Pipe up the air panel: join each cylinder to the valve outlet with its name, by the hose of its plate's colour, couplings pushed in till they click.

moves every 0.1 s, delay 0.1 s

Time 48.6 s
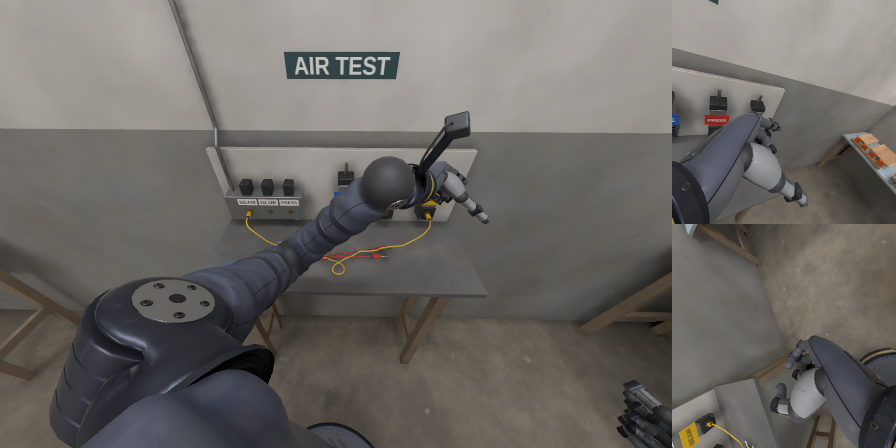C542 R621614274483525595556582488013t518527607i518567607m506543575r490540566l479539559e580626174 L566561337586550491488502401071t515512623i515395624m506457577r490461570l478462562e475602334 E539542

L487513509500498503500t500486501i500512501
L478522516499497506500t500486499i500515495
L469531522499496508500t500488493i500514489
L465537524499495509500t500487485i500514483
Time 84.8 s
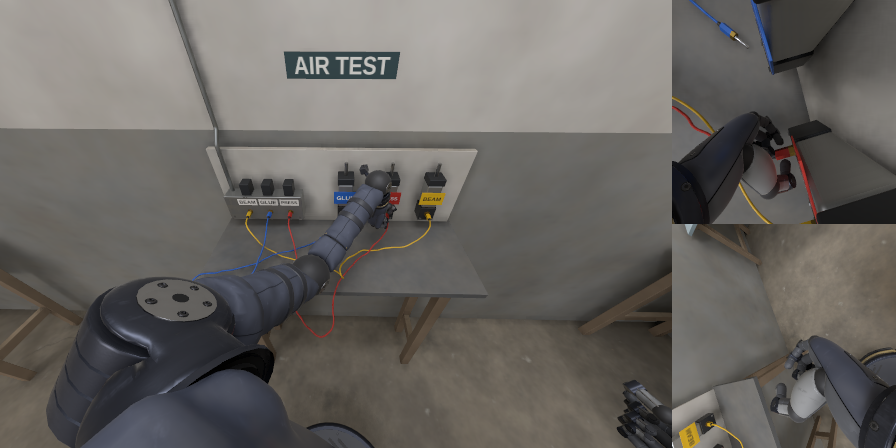C542 R621614274483525595556582488013t518527607i518567607m506543575r490540566l479539559e580626174 L546629402571558539561421505013t517473606i518433608m507457572r490459562l479461557e484608325 E539542

L476492482504509508500r500501505l501500504
L468496486507515512500r500500502l500500502
L464502493508518515500m500500501r500500501
L464506499508518516500e461503504
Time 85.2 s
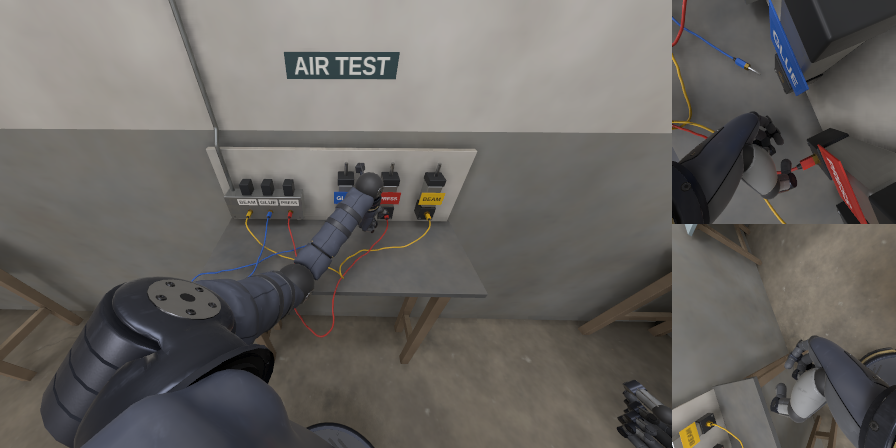C542 R621613274483525595556582488013t518527607i518567607m506543575r490540566l479539559e580626174 L532628397567568530574435482013t517472606i518433608m507456574r490460566l479461559e473614324 E539542

L461508500508518516500
L457509498509519516500
L452509495509519516500
L450509494509519516500
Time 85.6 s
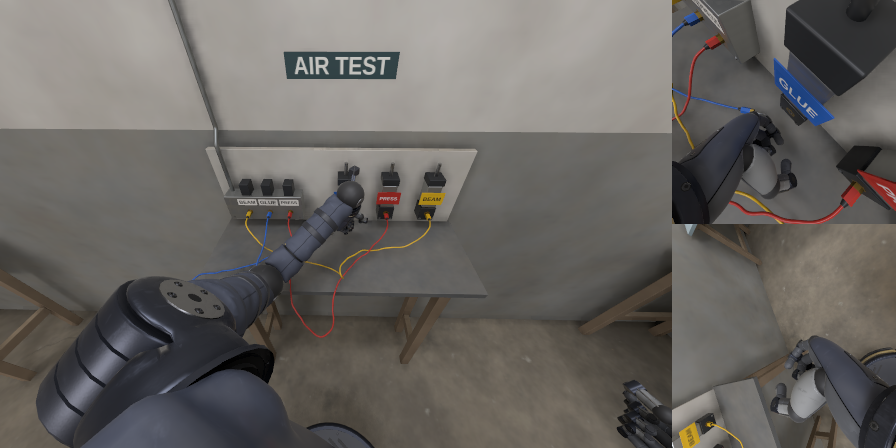C542 R621614274483525595556582488013t518527607i518567607m506543575r490540566l479539559e580626174 L512633395556580523578459452013t517472606i518433608m507456574r490460566l479461559e451614323 E539542

L451508494509519516500
L453507495509519516500e443486492
L457505495508518516500
L463505496508518516500
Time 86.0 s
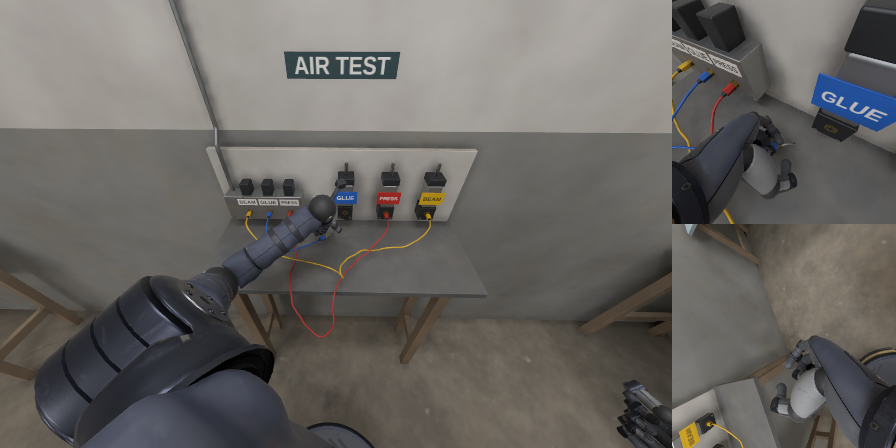C542 R621613274483525595556582488013t518527607i518567607m506543575r490540566l479539559e580626174 L493636393543588520569482430013t517472606i518433608m507456574r490460566l479461559e427609319 E539542

L474511498507516514500
L485517499506512510500
L495519500504507506500
L500517501502503504500
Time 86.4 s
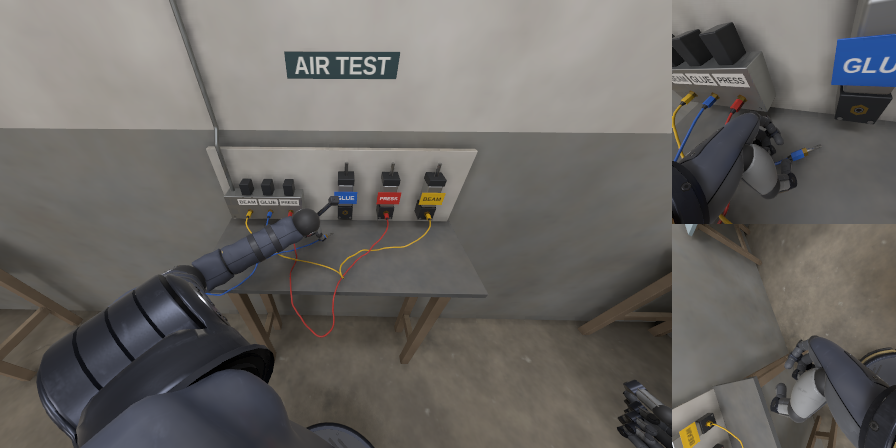C542 R621613274483525595556582488013t518527607i518567607m506543575r490540566l479539559e580626174 L485642393532592521556499417013t517472606i518433608m507456574r490460566l479461559e417605316 E539542

L501510502
L501503501
L500500500500500500500
hold
L501500500
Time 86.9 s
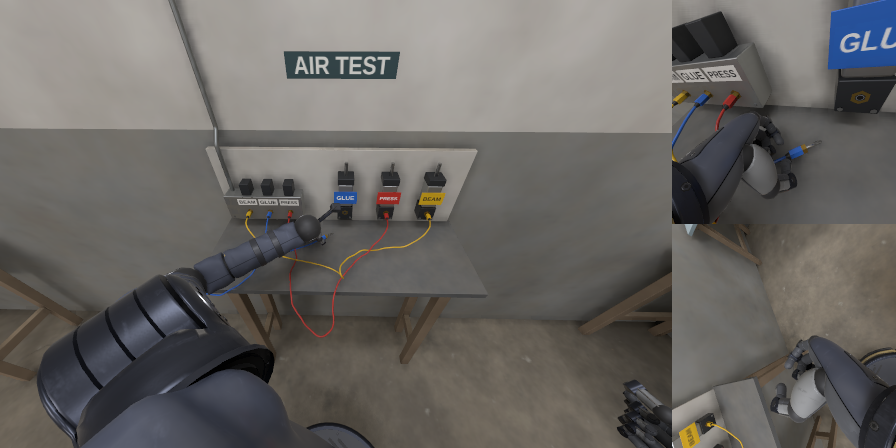C542 R621613274483525595556582488013t518527607i518567607m506543575r490540566l479539559e580626174 L485645393531593521555501416013t517472606i518433608m507456574r490460566l479461559e418606316 E539542

L504502501
L506505503500499500500
L507508504499498500500
L507510503
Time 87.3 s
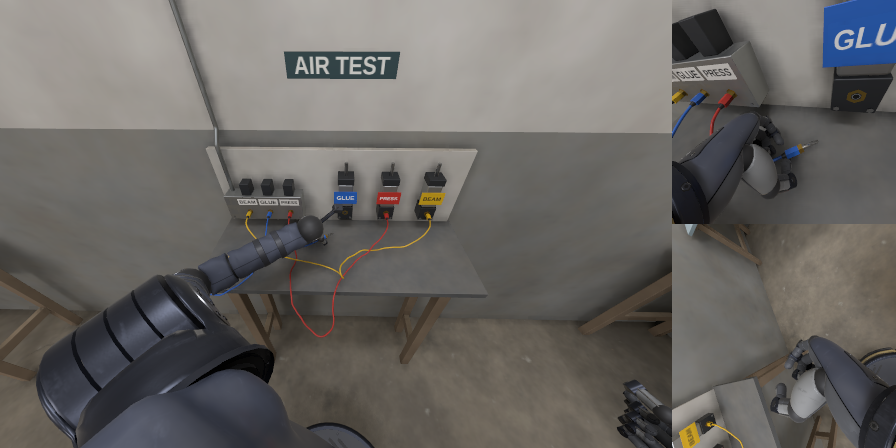C542 R621613274483525595556582488013t518527607i518567607m506543575r490540566l479539559e580626174 L488648394531593521556500417013t517472606i518433608m507456574r490460566l479461559e421608316 E539542

L506510503500499499500
L504509502
L503507501
L501505501
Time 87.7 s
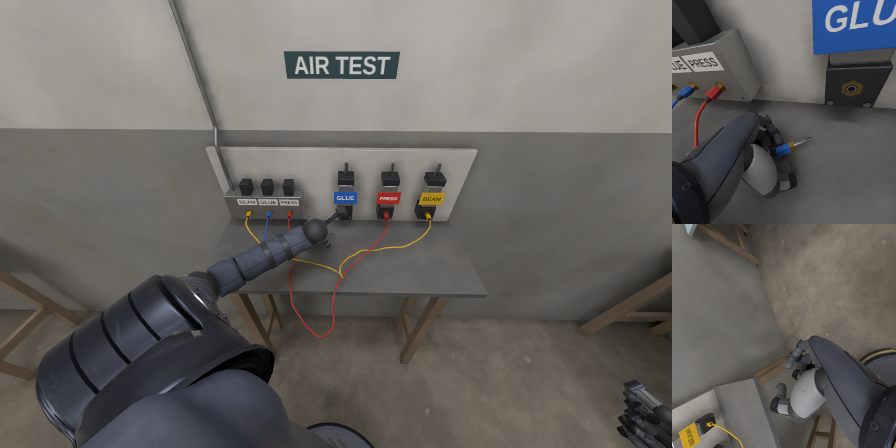C542 R621613274483525595556582488013t518527607i518567607m506543575r490540566l479539559e580626174 L490651395531593521557499418013t517472606i518433607m507456574r490460566l479461559e424610316 E539542

L500503501
L500503500t500500501
Li499500501m499500500
Li499501501
Lt501497501i500504501
Lt500495500i500505500
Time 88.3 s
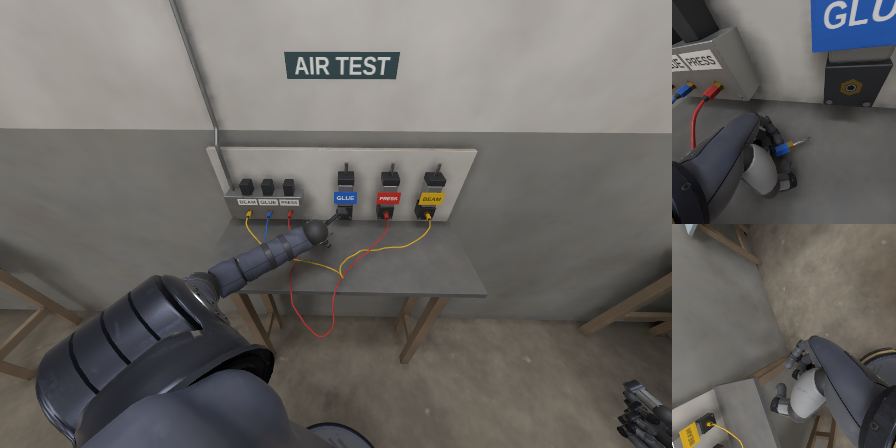C542 R621613274483525595556582488013t518527607i518567607m506543575r490540566l479539559e580626174 L490651396531592521557500418012t517472606i517434608m506456574r490460566l479461559e424610316 E539542

hold
Li501505500
Li501505500
Lt500499500i501505500
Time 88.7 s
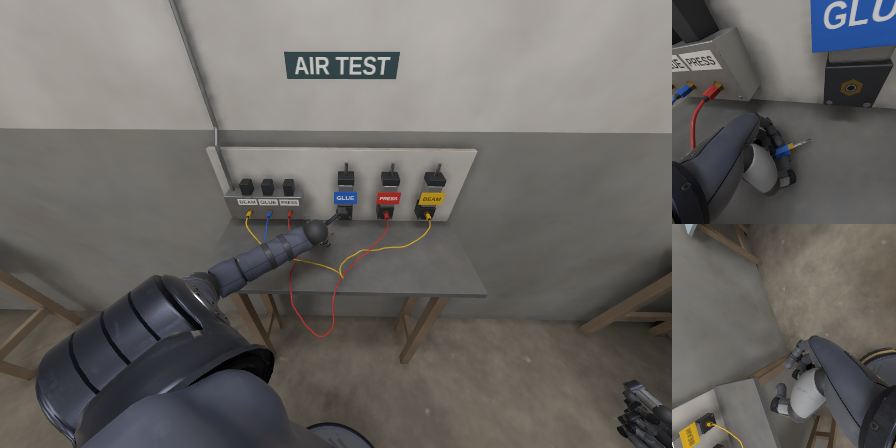C542 R621613274483525595556582488013t518527607i518567607m506543575r490540566l479539559e580626174 L490651396531592522557500418005t518468606i518439608m506457574r490460566l479461559e424610316 E539542

Lt500499499i500503499
Lt501490495i501510494m501500498r500500498l500499498
Lt502482490i503516489m501500497r500500497l501500497
Lt503480489i504517489m500500497l501499497
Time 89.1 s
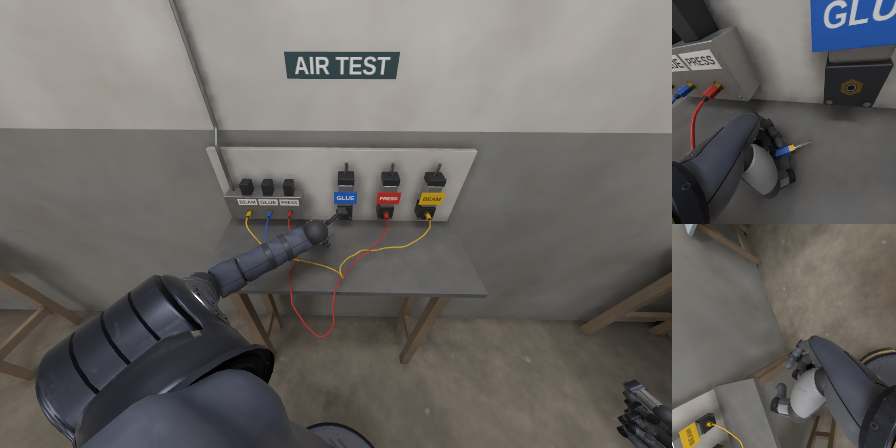C542 R621613274483525595556582488013t518527607i518567607m506543575r490540566l479539559e580626174 L490651396531593521557500418002t518466605i519442606m506457572r490460565l478461558e424610316 E539542

L499501499t503479489i504518490m500500497r500500497l501499497
L499494497m500500497r500500497e496495502
L499485494499499499500i504519489m500500497r500500497l500500498
L501478492498495495500t502484491i504516491m500500497r500500497l500500498
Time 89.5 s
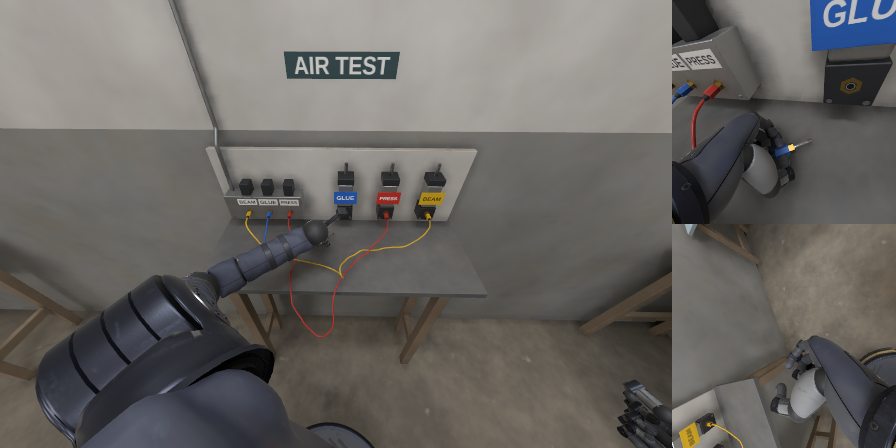C542 R621613274483525595556582488013t518527607i518567607m506543575r490540566l479539559e580626174 L490650394531593521557499418000t518465605i518442607m507457568r490460561l479460555e423609316 E539542

L504478491495491492500t501488493i502512493m500500497l500500498
L508484495493487488500t501492496i502508496m500500497r500499497l500499498
L510491500491484485500m500500497l500499498
L512495502490482484500t501491495m500499498
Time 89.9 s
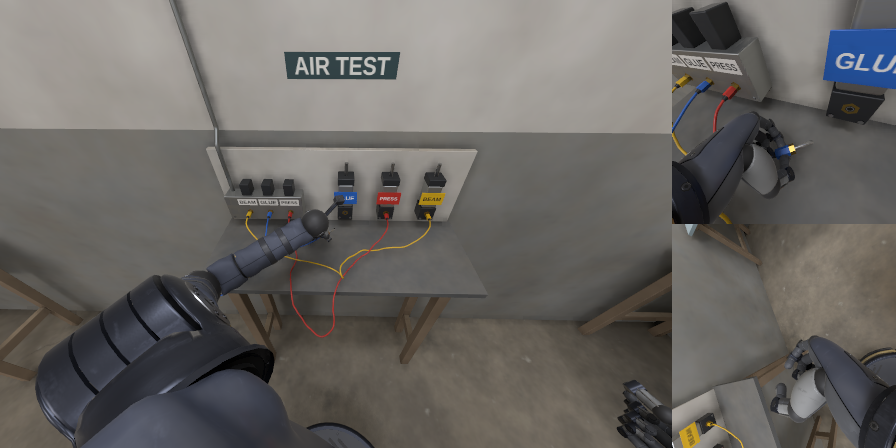C542 R621613274483525595556582488013t518527607i518567607m506543575r490540566l479539559e580626174 L493642392542589519568484429001t517466606i520442607m506457565r491459558l479459552e427612317 E539542

L513494502490482485500r499499499l500499499
L515491501491482485500m500499499e524508504
L517489500491482484500e524507504
L518488499491482484500t502491495r500498499
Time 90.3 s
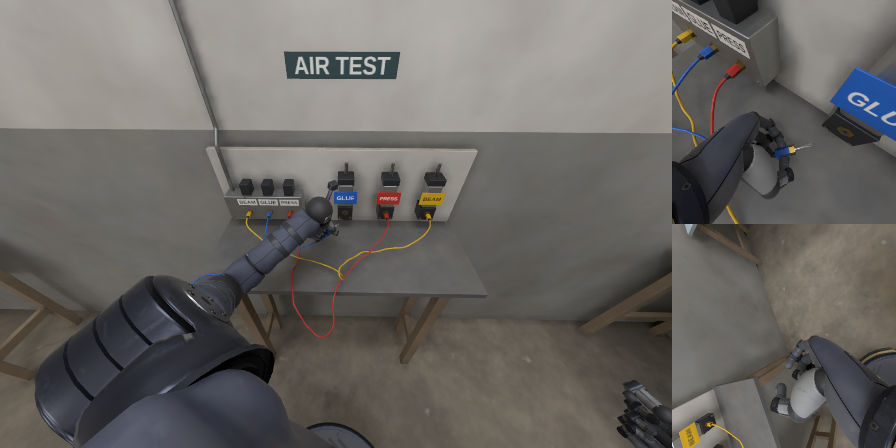C542 R621613274483525595556582488013t518527607i518567607m506543575r490540566l479539559e580626174 L499638392557580521578457454002t517466606i520442607m506455563r490458556l478458551e438616318 E539542

L518488498490482484500t502490495i501510495
L518489498490482484500
L517490498491483485500
L513492499492485487500
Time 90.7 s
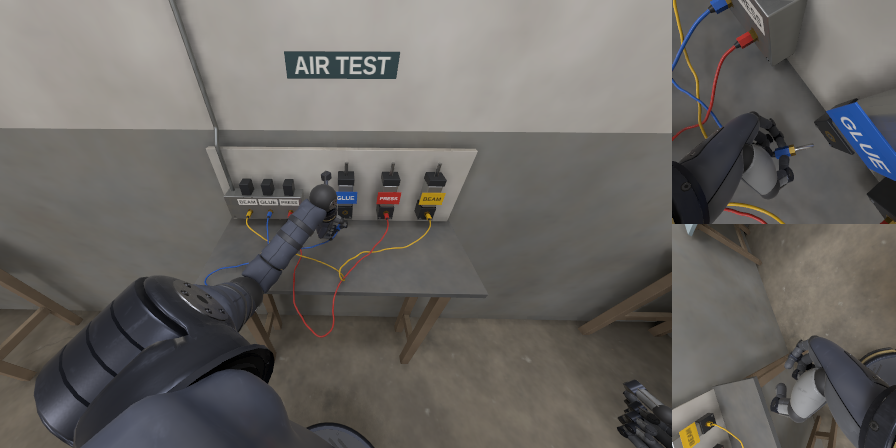C542 R621613274483525595556582488013t518527607i518567607m506543575r490540566l479539559e580626174 L508633392569567527572433483002t516466606i520443607m506455562r490457556l478458551e450619317 E539542

L509495502493487489500
L505499506495491492500
L502501508497494495500
L500501505499497497500
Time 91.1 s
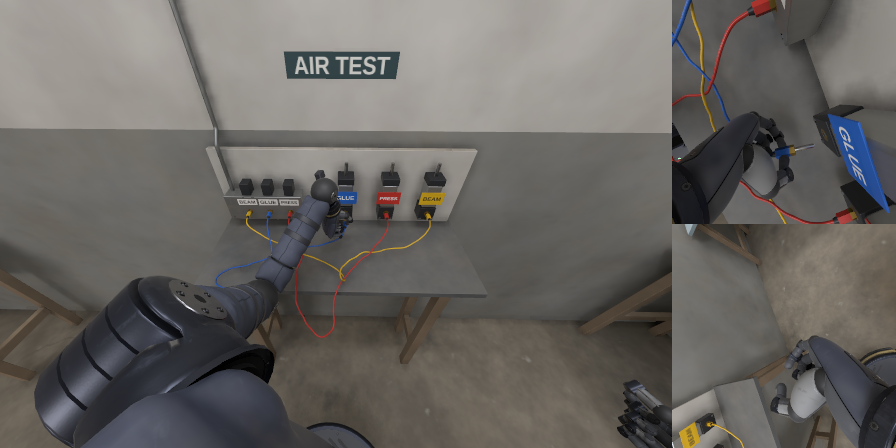C542 R621613274483525595556582488013t518527607i518567607m506543575r490540566l479539559e580626174 L511631394573560533563422502002t516466606i520443607m506455562r490457556l478458551e456620318 E539542

L500500502500499499500
hold
hold
hold
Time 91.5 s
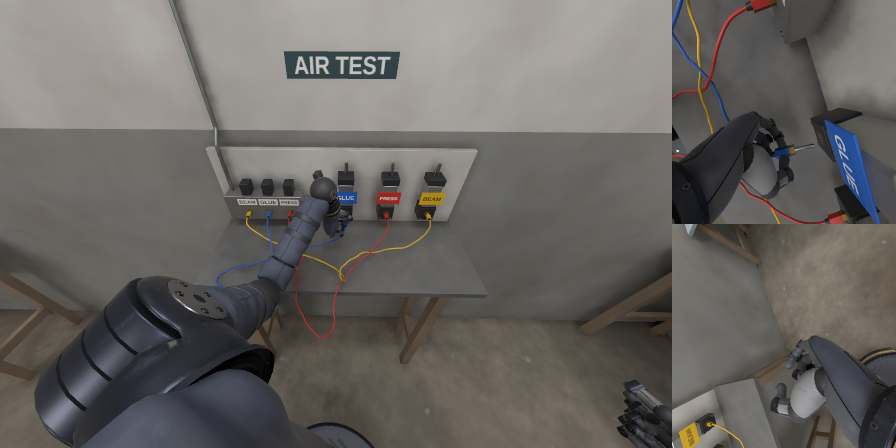C542 R621613274483525595556582488013t518527607i518567607m506543575r490540566l479539559e580626174 L511631395573559534562421504002t516466606i520443607m506455562r490457556l478458551e457620318 E539542

L500500501498498500500
L500499503495495500500
L500499504494494500500
L500500504495495501500
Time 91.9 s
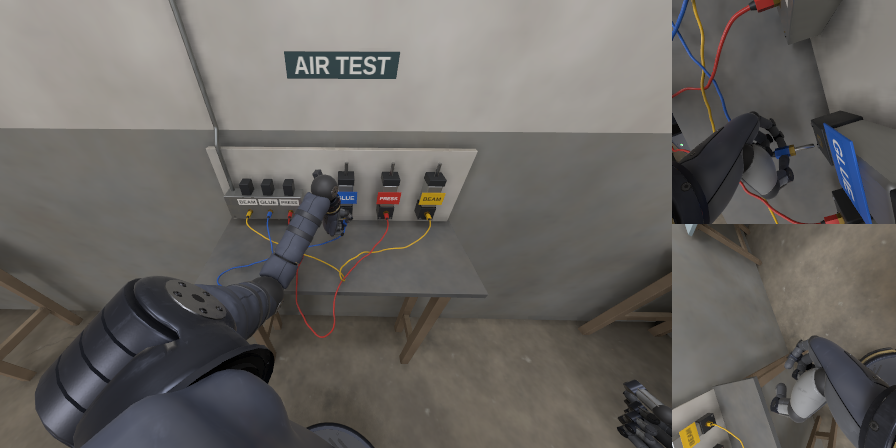C542 R621613274483525595556582488013t518527607i518567607m506543575r490540566l479539559e580626174 L511631396571561535561422512002t516466606i520443607m506455562r490457556l478458551e459618319 E539542

L500500505497497501500
L500500505
L500499505
L500500505
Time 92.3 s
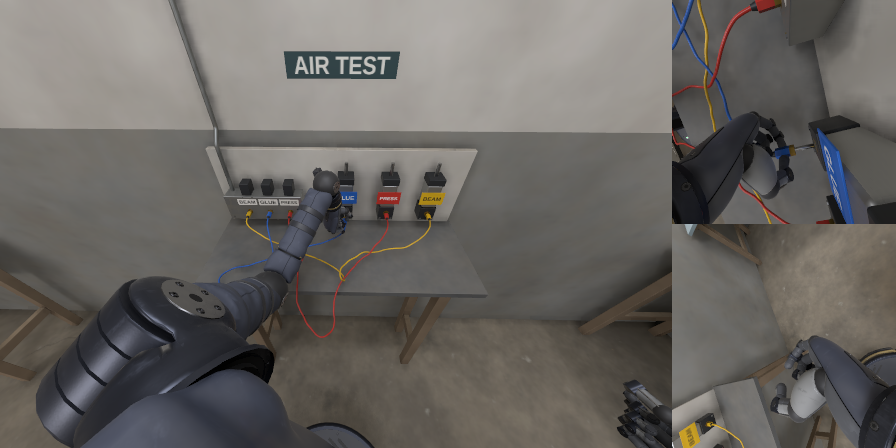C542 R621613274483525595556582488013t518527607i518567607m506543575r490540566l479539559e580626174 L511631398570562535561423515002t516466606i520443607m506455562r490457556l478458551e461617321 E539542

L500500505
L500500505
L500499505
L500499504
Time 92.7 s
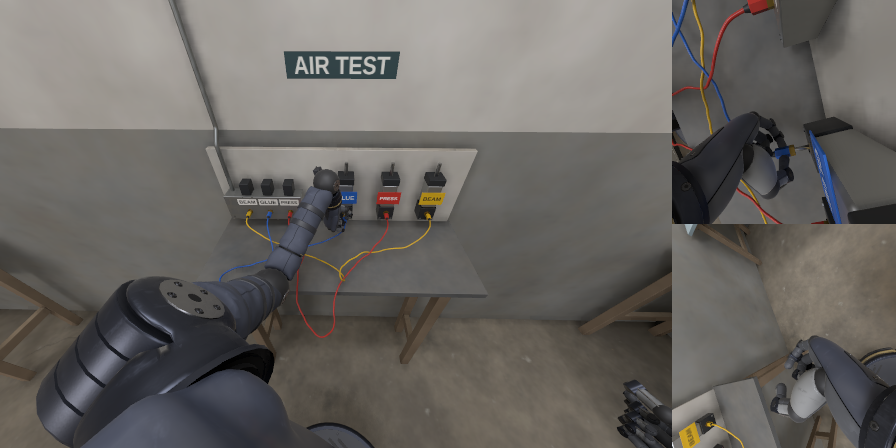C542 R621613274483525595556582488013t518527607i518567607m506543575r490540566l479539559e580626174 L511631400570562535561423515002t516466606i520443607m506455562r490457556l478458551e461616323 E539542

hold
L500500501500499500500t503488494i501511494
Lt503486493i501513493
Lt503484491i501515491
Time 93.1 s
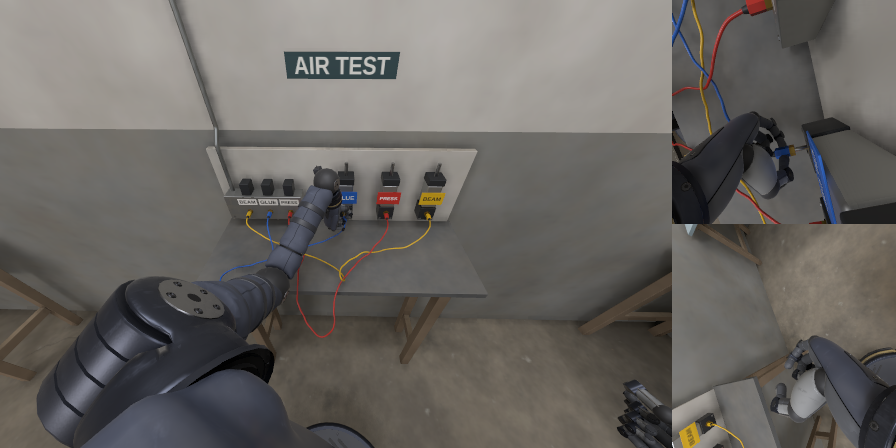C542 R621613274483525595556582488013t518527607i518567607m506543575r490540566l479539559e580626174 L511631401570562536561423516001t516465606i521443607m506455562r490457556l478458551e462615323 E539542

Lt504480488i502519488
L500500502t504479487i503520487
L500499504t504483491i503516491m500499499r500499499l500500499
L501499506t504487493i503513493
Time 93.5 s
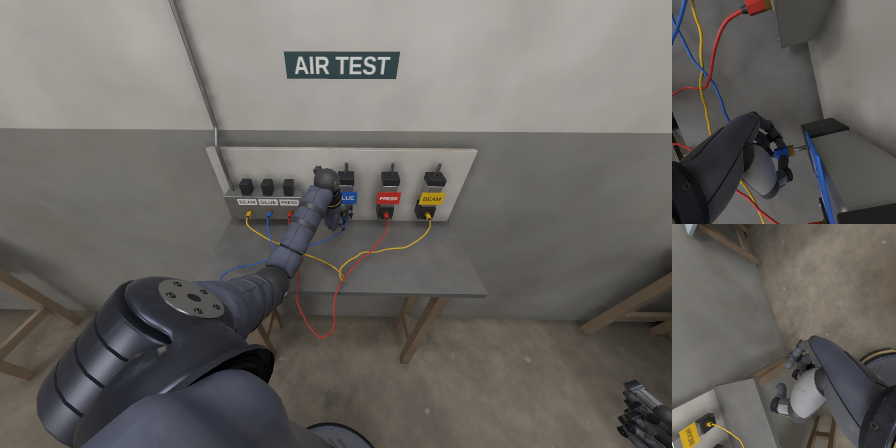C542 R621613274483525595556582488013t518527607i518567607m506543575r490540566l479539559e580626174 L511631402570563535561423516001t515465606i518443607m506455562r490456555l478458550e462615324 E539542

L501499507t504484491i503515491
L501499508t505481489i504518489m500500501
L501499508t505479487i504520487r500501500l500500501
L501499508t505477485i505522485
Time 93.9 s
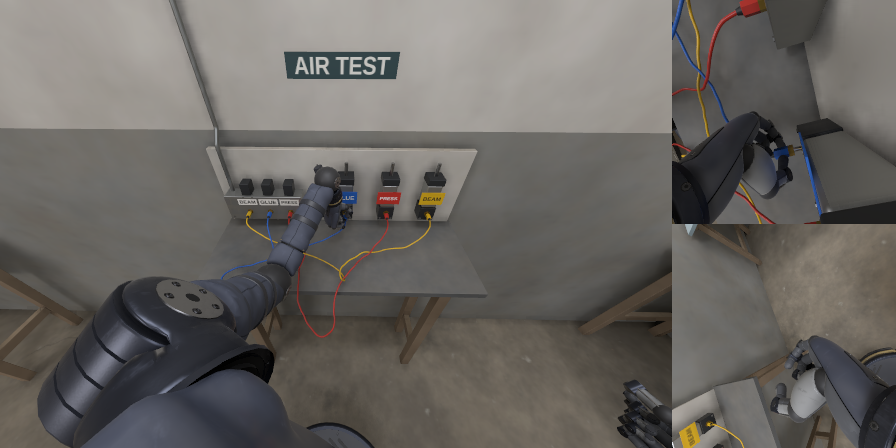C542 R621613274483525595556582488013t518527607i518567607m506543575r490540566l479539559e580626174 L512631403570563535561423516001t515465606i519443607m506454562r490456555l478458550e463614325 E539542

L501498509t506475484i505524483
L501498511
L501499512t507476484l501500500
L500499513
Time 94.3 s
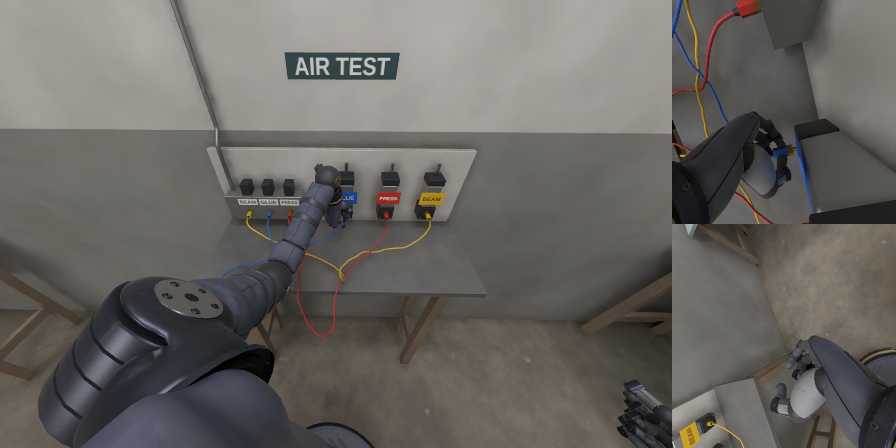C542 R621613274483525595556582488013t518527607i518567607m506543575r490540566l479539559e580626175 L512631405569563535561423516000t514463605i519442608m506454563r490457555l478458551e463613327 E539542

L501499513501500500500
L501498512
L501498511
hold
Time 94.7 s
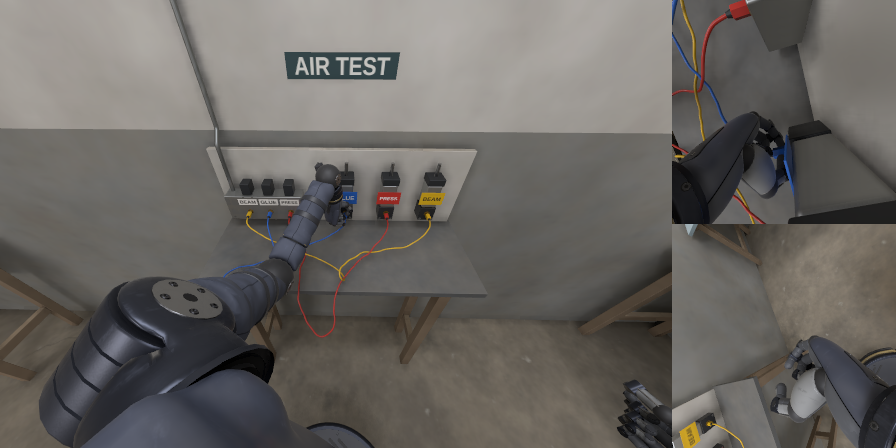C542 R621613274483525595556582488013t518527607i518567607m506543575r490540566l479539559e580626175 L512631407569563535562423517000t513463605i519442608m506454563r490457555l478458551e464612328 E539542

hold
hold
L500498504t507479486i505522484m500501501r500500501l500500501
L499498498t506490495i502511493m500501505r500501502l501502504
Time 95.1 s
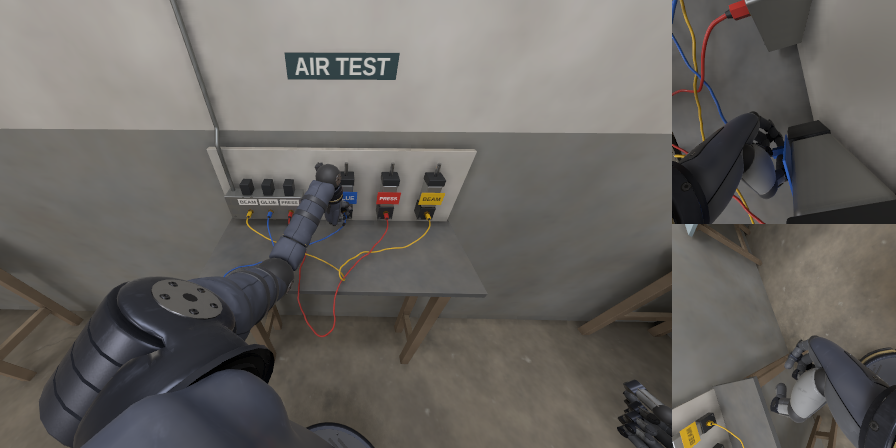C542 R621613274483525595556582488013t518527607i518567607m506543575r490540566l479539559e580626175 L512631407569563536561423516000t514463605i519442608m506455563r490457556l478458551e464612327 E539542

L498498497t504503500i500497498m500502508r500502506l501502506
L498498497t503509503i499492500m500500506r500502509l501502507
Lt503510503i499491500m500500503
L499499498t502508502i499493501m500500502r500501505l500501502
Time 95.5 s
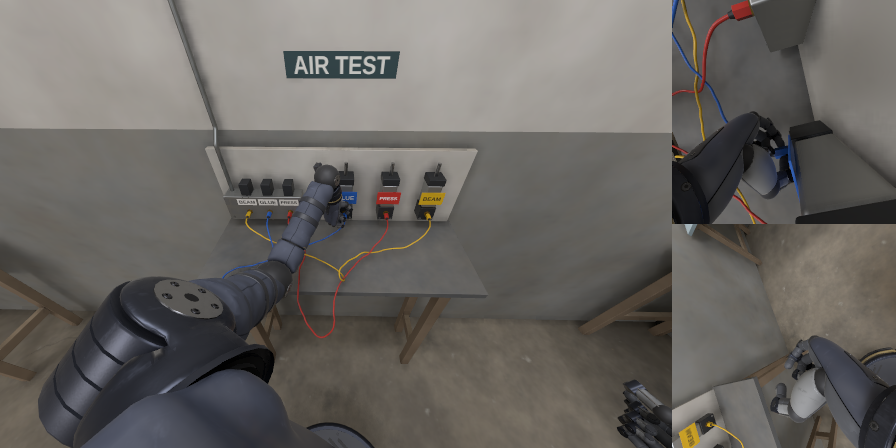C542 R621613274483525595556582488013t518527607i518567607m506543575r490540566l479539559e580626174 L511630405569562536561423516011t517471608i518435608m506456570r490459564l479461558e463613326 E539542

Lt500502499i499498500m500501504r500500502l500500501
Li500501500l500500501
L499500498
L494495490501501500500t500499499
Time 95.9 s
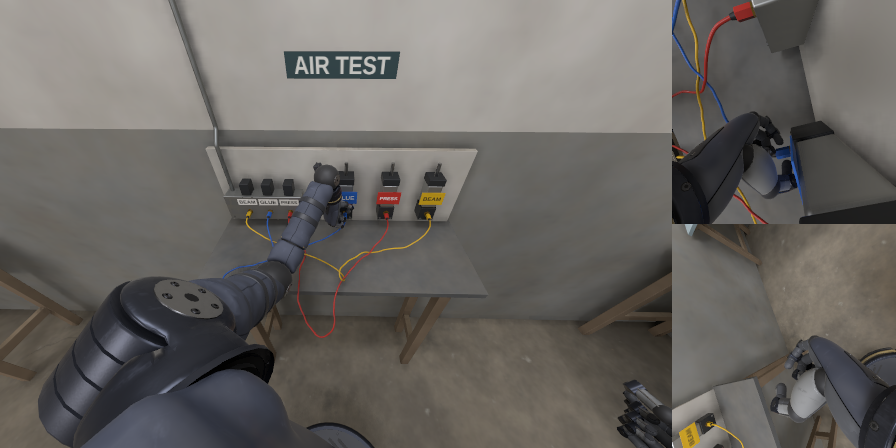C542 R621613274483525595556582488013t518527607i518567607m506543575r490540566l479539559e580626174 L511630405569562536561423516013t517474607i517433608m506457574r490460566l479461560e463613325 E539542

L491489482503502500500
L500482479508508499500
L513477480514514499500
L526477483517517499500
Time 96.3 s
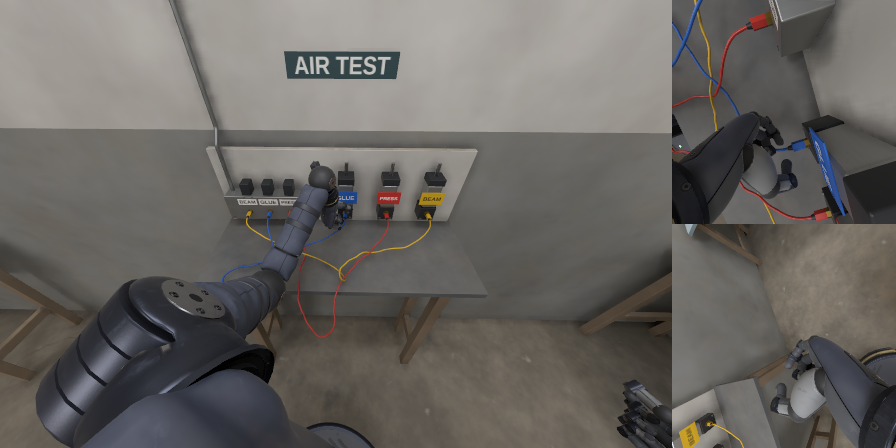C542 R621613274483525595556582488013t518527607i518567607m506543575r490540566l479539559e580626174 L512623397574557535562421499013t517473606i517434608m506457574r490459566l479461560e458617321 E539542

L535480484517518499500e496504494
L539481482518518499500
L540481478518518498500
L541482475518519498500
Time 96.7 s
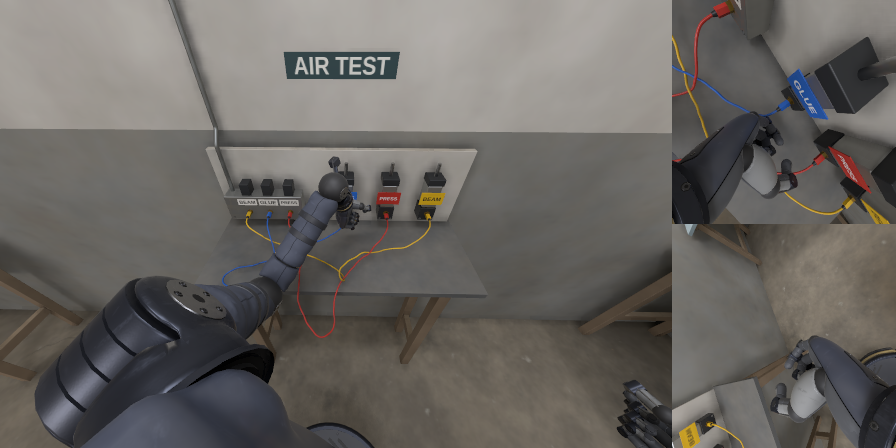C542 R621613274483525595556582488013t518527607i518567607m506543575r490540566l479539559e580626174 L528614388584547528555426461013t517473606i517434608m506457574r490459566l479461560e458620317 E539542

L541483474518519498500
L541483473518518498500e502503496
L539484473517517498500
L533488477515516499500
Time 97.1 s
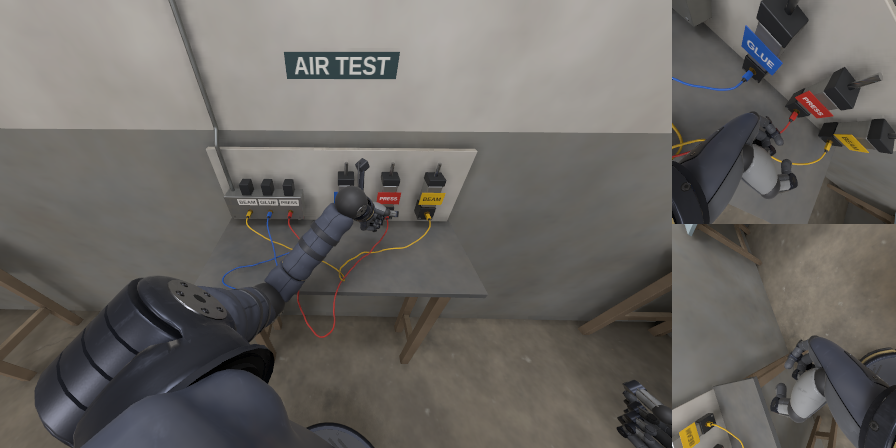C542 R621613274483525595556582488013t518527607i518567607m506543575r490540566l479539559e580626174 L547606376591539515538440430013t517473606i517434608m506457574r490459566l479461560e459621315 E539542

L526491482513513499500
L514494490509509499500
L504498497506506499500
L499500500503503499500
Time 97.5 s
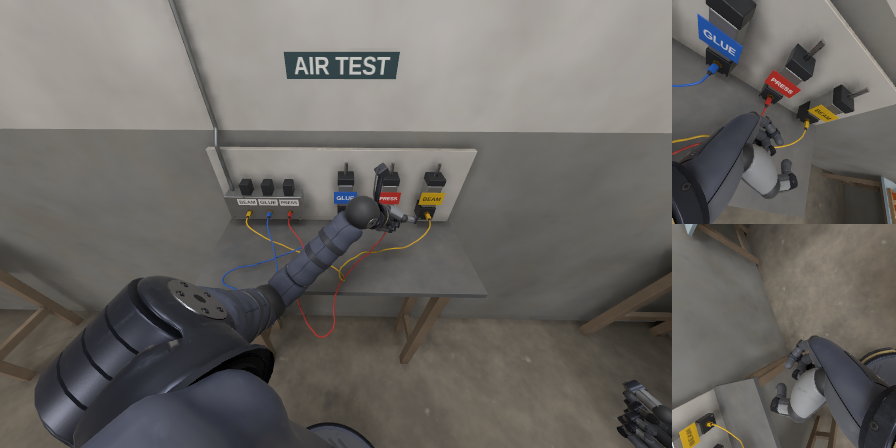C542 R621613274483525595556582488013t518527607i518567607m506543575r490540566l479539559e580626174 L554603370593537507526451416013t517473606i517434608m506457574r490459566l479461560e459622315 E539542

hold
hold
L500500500500500500500
hold
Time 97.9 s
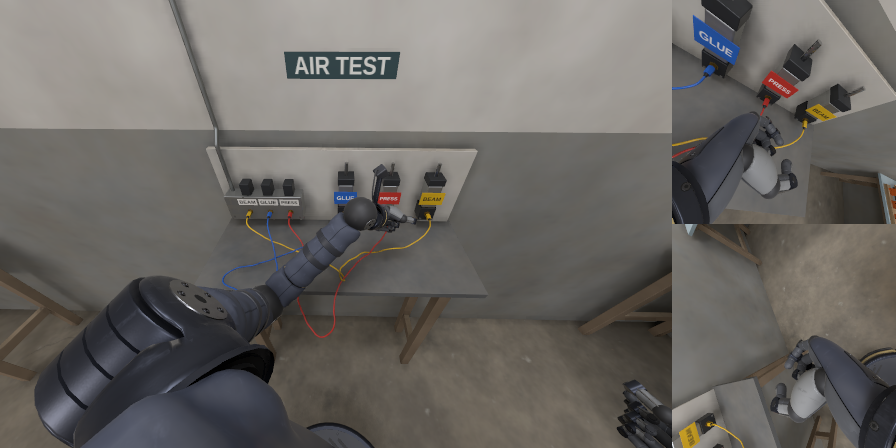C542 R621613274483525595556582488013t518527607i518567607m506543575r490540566l479539559e580626174 L554603370593536506525452416013t517473606i517434608m506457574r490459566l479461560e458622315 E539542

hold
hold
hold
hold
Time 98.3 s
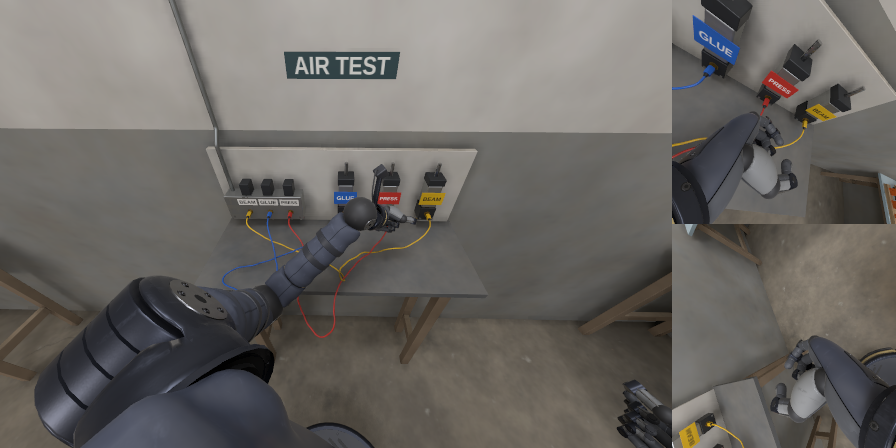C542 R621613274483525595556582488013t518527607i518567607m506543575r490540566l479539559e580626174 L554603370593536506525452416013t517473606i517434608m506457574r490459566l479461560e458622315 E539542

hold
hold
L500500500
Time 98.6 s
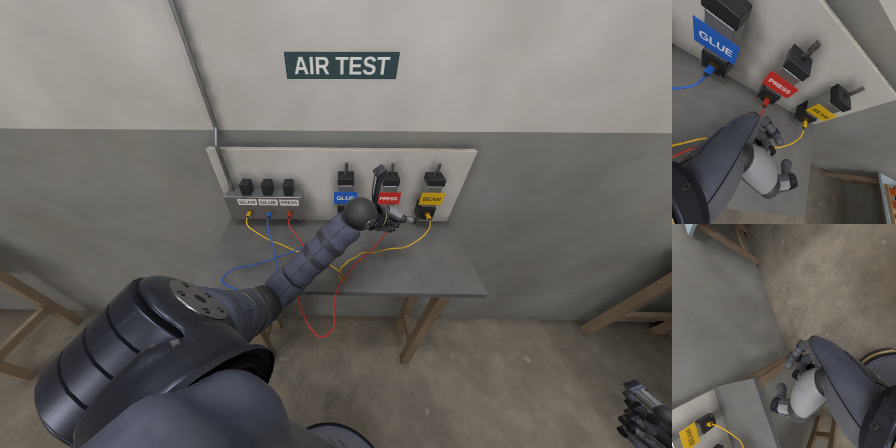C542 R621613274483525595556582488013t518527607i518567607m506543575r490540566l479539559e580626174 L554603370593537506525452416013t517473606i517434608m506457574r490459566l479461560e458622315 E539542

done
